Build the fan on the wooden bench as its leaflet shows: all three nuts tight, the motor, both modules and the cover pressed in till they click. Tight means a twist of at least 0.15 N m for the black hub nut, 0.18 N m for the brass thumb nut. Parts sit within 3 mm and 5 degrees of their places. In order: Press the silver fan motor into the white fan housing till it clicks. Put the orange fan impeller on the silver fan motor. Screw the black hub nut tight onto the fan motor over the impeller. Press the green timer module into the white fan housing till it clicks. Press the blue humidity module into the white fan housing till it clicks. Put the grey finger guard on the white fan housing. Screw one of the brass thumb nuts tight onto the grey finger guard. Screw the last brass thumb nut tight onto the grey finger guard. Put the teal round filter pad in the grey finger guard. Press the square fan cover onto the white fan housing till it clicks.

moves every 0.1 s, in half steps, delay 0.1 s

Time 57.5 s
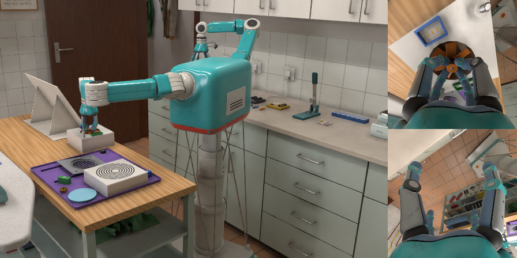C518 R511602864499600500446500416126t500427623i572500623m500572623r428500623e583549852 L378656715500600501553499585017t500515622i515500622m500484622r484500622e405596648

Li492499497m498511495r509499496
Lt500492496i490499495m498512494r510499495
Li488499494m498514493r512499494
Lt500490495i487499493m498515492r513499493
Lt500492496i489499495m498512494r511499495
Lt500497499i496500499m499505498r504500499
Lt500501500i501500500m500499500r499500500
Lt500502500i502500500m500498500r498500500
Lt500503500i503500500m500497500r497500500
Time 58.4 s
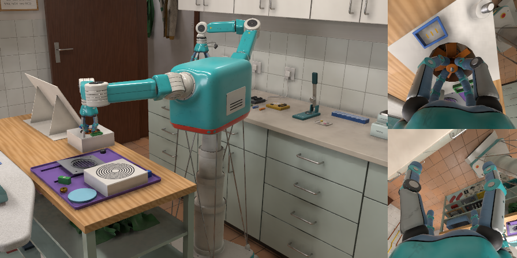C518 R511602864499600500446500416126t500427623i572500623m500572623r428500623e583549852 L378656715500600501553499585020t500516622i516500622m500482622r483500622e405596648

Lt500503500i503500500r497500500
hold
Li503500500m500498500r497500500
Li501500500
Lm500497501r500500501
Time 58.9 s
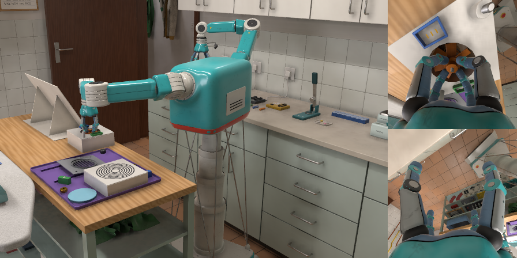C518 R511602864499600500446500416126t500427623i572500623m500572623r428500623e583549852 L378657715500600501553499585025t500519622i519500622m500480621r480500622e405596648

Lr501500500
Lt500502500i501500501m500500501r500500501
Li502500501m500500501
Lt500505501i505500501m500497501r496500501
L502482498t500508500i508500500m500492500r492500500
L502466498t500507500m500491500r492500500
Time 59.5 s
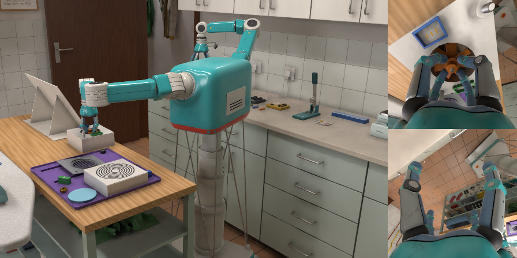C518 R511602864499600500446500416126t500427623i572500623m500572623r428500623e583549852 L378655715500600501553499585034t500524623i524500623m500476623r477500623e405596648

L502454496500498500500t500505500i505500500m500494500
L505448492500492500500m500498500
L514454477500474500500
L521462462500452500500
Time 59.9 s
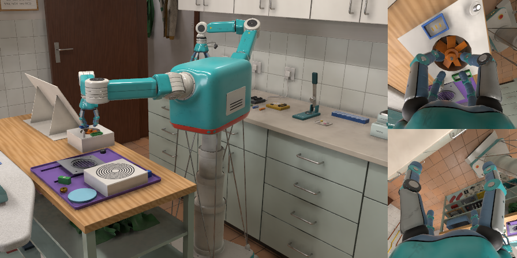C518 R511602864499600500446500416126t500427623i572500623m500572623r428500623e583549852 L379646712500600501545499589044t500529623i528500623m500471623r471500623e406591645

L528472452500440498500
L530480446500438498500
L532488443500436500500e537464453
L534494443500434500500
